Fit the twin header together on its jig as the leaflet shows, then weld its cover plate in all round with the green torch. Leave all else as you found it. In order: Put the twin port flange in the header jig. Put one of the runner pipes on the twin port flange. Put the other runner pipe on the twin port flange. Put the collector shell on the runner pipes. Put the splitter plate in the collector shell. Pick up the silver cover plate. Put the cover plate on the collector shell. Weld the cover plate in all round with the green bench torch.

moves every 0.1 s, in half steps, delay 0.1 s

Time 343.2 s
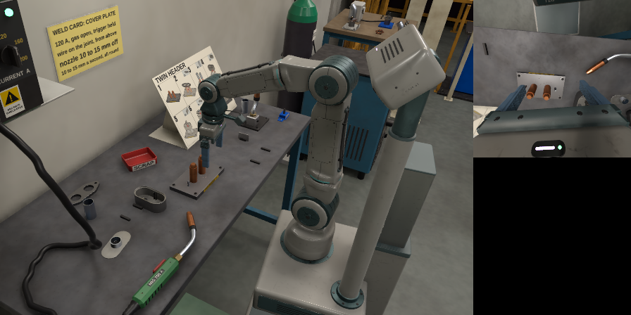C535 R491682510500600500469500405110e563594468

hold
B505500494
B516500479
B530499460
R496502504 B540498445
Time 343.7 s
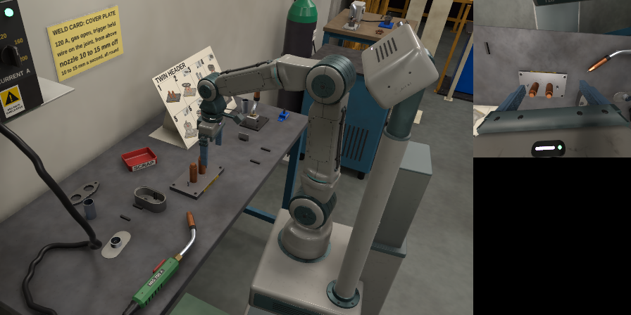C535 R489682514500600500466500406110e560594469

B543498442
R502500502 B538498451
B525499468
hold
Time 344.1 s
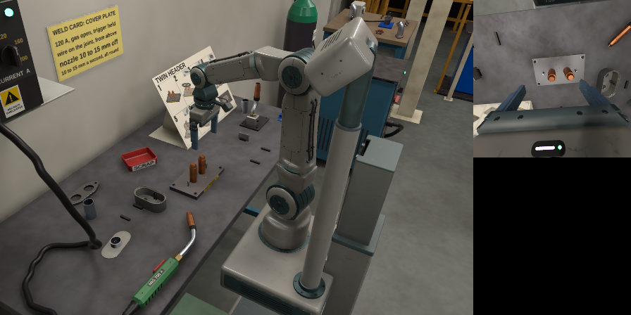C535 R483682535500600500452500412110e546594478

R502498496
R500498496
hold
hold
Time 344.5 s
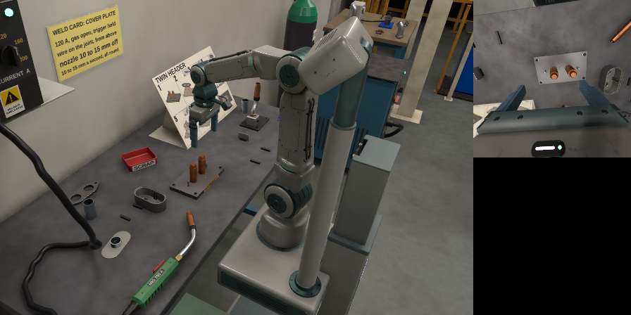C535 R483682535500600500451500413110e545594480

hold
R479506492500510500468
R453512485500520500500
R432518477500530500500
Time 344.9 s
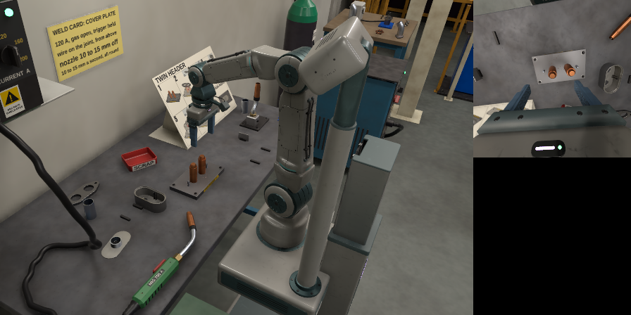C535 R480683534500600500447500415078e544594480

R422522474500536500500
R417524471500538500500
R414524473500538500500
R417522471500538502500
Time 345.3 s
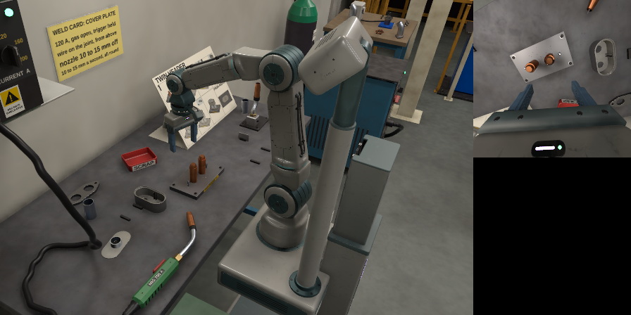C535 R464688529501600500428501431078e534595485

R417522471500538502500
R417522471500538502500
R414524473500538500500
R417524471500538500500
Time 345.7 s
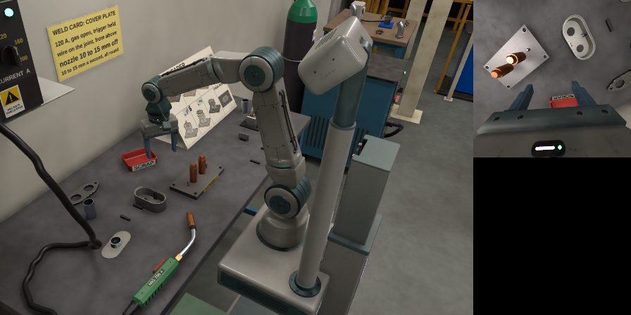C535 R446692523500600500411500454078e522598490

R417524471500538500500
R415522471500538502500
R414522473500538502500
R417522471500538502500
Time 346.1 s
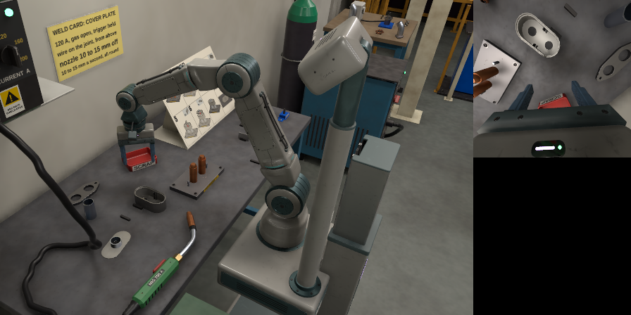C535 R428697517501600500402501480078e507604492

R417524471500538502500
R417524471500538500500
R416524473500538500500
R416522473500538502500
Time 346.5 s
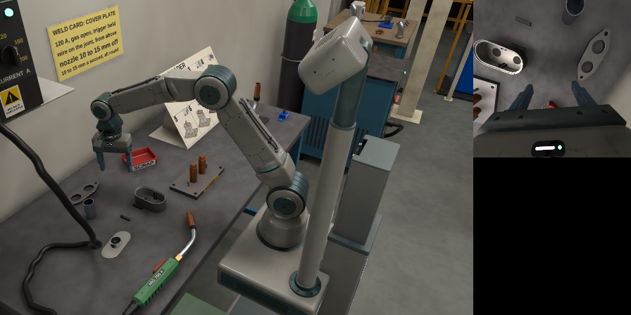C535 R410702511501600500400501507078e493613491

R417522471500538502500
R417524471502538500500
R418524471502536500500
R430520477500530502500
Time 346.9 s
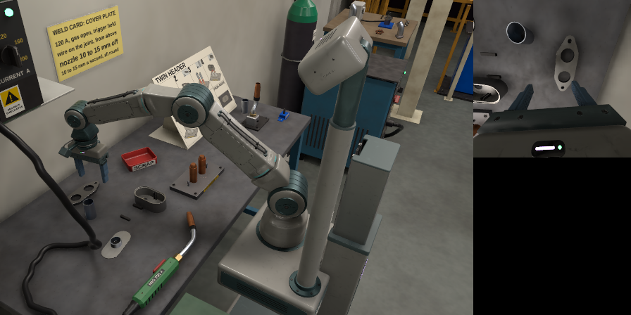C535 R393707505501600500406501535078e478626488

R448514483500524502500
R473510491
R490506497500504500500
R500502502
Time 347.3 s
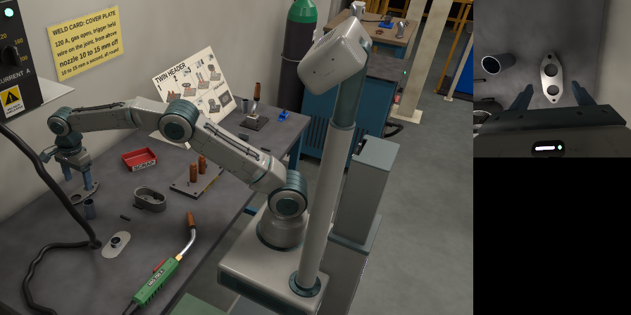C535 R383710502501600500412500547078e469637486

R500502502
hold
hold
hold
R502514502500500502500
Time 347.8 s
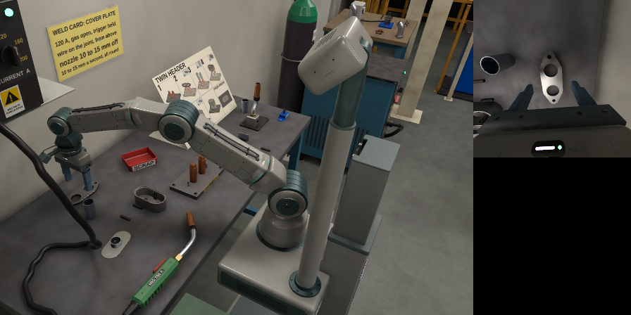C535 R383710502501600500412501548078e469638486

R504530504
R504542504
R502544502
R502536502
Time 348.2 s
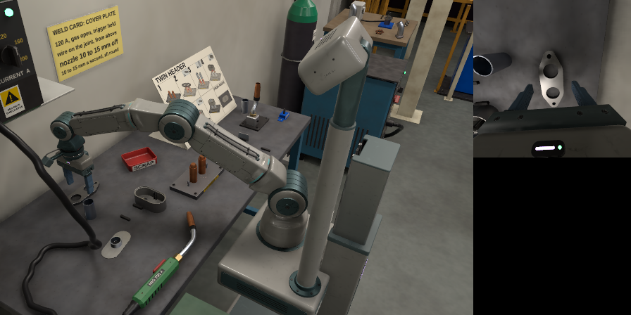C535 R384715503500600500412500548078e469638487

R502524500
R502516500
R500510500
hold
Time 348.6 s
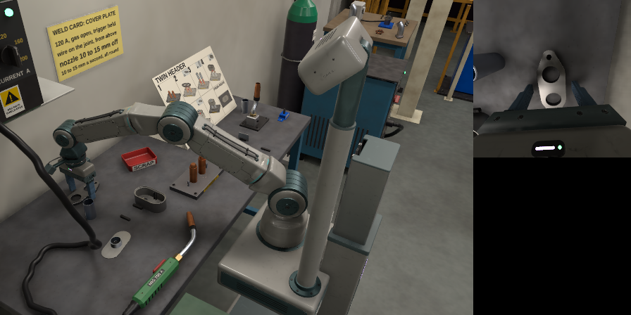C535 R384721503500600500412500548078e468639487

hold
R500500500500500500464
hold
hold
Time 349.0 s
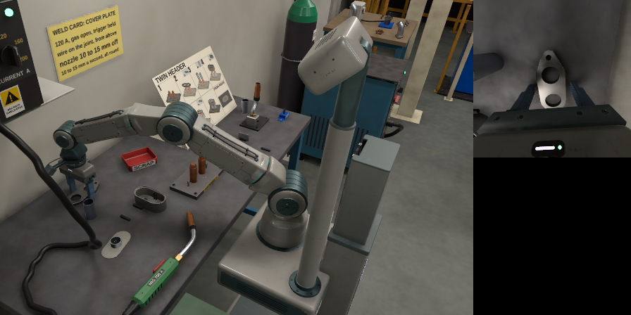C535 R384722503500600500412500548057e468639487

hold
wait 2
R500482500
R504462500
R517436506
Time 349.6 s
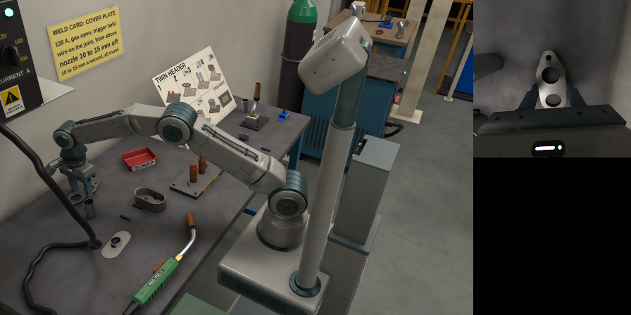C535 R384721503500600500412500548054e468639487

R537422510
R557418516500498500500
R570422519
R582432523
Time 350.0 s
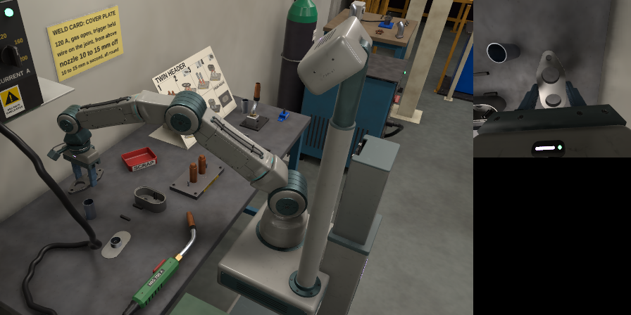C535 R391707505500600500412500547054e475629487

R590442525
R596454526
R600464526
R604474529
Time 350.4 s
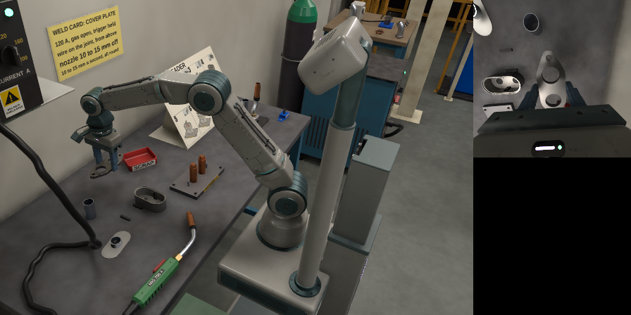C535 R409695509499600500412499547054e491613487

R606482529
R606488529
R604494529500498500500
R604496529
